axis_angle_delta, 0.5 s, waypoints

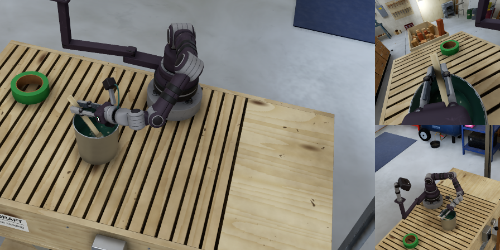R 239 -207 1039, -28 -90 -34, -96 29 1, 15. Camera 1053 175 1956, -67 -8 -73, -22 97 10

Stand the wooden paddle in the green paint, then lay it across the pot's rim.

position: 1.6 5.4 13.7; rotation: -0.96 0.29 -0.03 33.9; gripper: 0.0
